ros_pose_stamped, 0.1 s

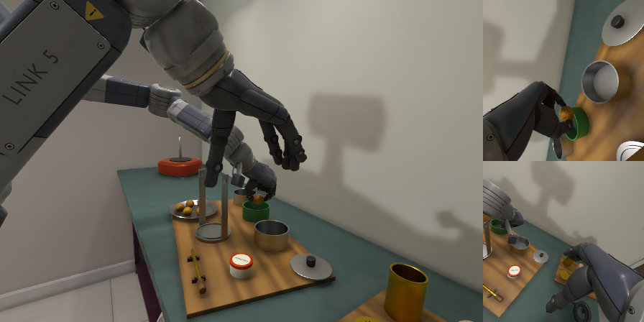R 516 -198 291, 11 21 -97, 95 26 16, 96, tips 15 -12 123, 21 106 124, 4 106 125, -13 107 122, -28 104 102. L 645 133 122, 4 54 -84, -99 13 4, 15, tips 15 -26 124, 16 -68 125, 7 -45 63, -10 -42 56, -22 -42 51. Base. Camera 427 -509 360, 24 95 -18, 97 -24 2
right_pose: {position: {x: 0.5164, y: -0.1978, z: 0.2905}, orientation: {x: -0.596, y: -0.794, z: -0.116, w: 0.019}}
right_gripper: {position: 0.0960}
right_thumb: {thumb_x: 0.0149, thumb_y: -0.0120, thumb_z: 0.1231}
right_index: {index_x: 0.0211, index_y: 0.1056, index_z: 0.1242}
right_middle: {middle_x: 0.0039, middle_y: 0.1063, middle_z: 0.1253}
right_ring: {ring_x: -0.0126, ring_y: 0.1067, ring_z: 0.1216}
right_little: {little_x: -0.0282, little_y: 0.1044, little_z: 0.1022}
left_pose: {position: {x: 0.6451, y: 0.1331, z: 0.1217}, orientation: {x: -0.629, y: 0.725, z: 0.198, w: 0.198}}
left_gripper: {position: 0.0150}
left_thumb: {thumb_x: 0.0150, thumb_y: -0.0264, thumb_z: 0.1239}
left_index: {index_x: 0.0156, index_y: -0.0679, index_z: 0.1252}
left_middle: {middle_x: 0.0065, middle_y: -0.0450, middle_z: 0.0626}
left_ring: {ring_x: -0.0104, ring_y: -0.0423, ring_z: 0.0559}
left_little: {little_x: -0.0220, little_y: -0.0420, little_z: 0.0513}
base: {forward: 0.0000, left: 0.0000, turn_left: 0.000}

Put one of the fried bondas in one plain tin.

right_pose: {position: {x: 0.5167, y: -0.1982, z: 0.2910}, orientation: {x: -0.596, y: -0.794, z: -0.117, w: 0.018}}
left_pose: {position: {x: 0.6593, y: 0.0935, z: 0.1007}, orientation: {x: -0.646, y: 0.714, z: 0.185, w: 0.196}}
left_gripper: {position: 0.0004}
left_thumb: {thumb_x: 0.0162, thumb_y: -0.0336, thumb_z: 0.1222}
left_index: {index_x: 0.0163, index_y: -0.0602, index_z: 0.1230}
left_middle: {middle_x: 0.0066, middle_y: -0.0450, middle_z: 0.0625}
left_ring: {ring_x: -0.0106, ring_y: -0.0426, ring_z: 0.0556}
left_little: {little_x: -0.0214, little_y: -0.0413, little_z: 0.0515}
base: {forward: -0.0001, left: -0.0003, turn_left: 0.000}
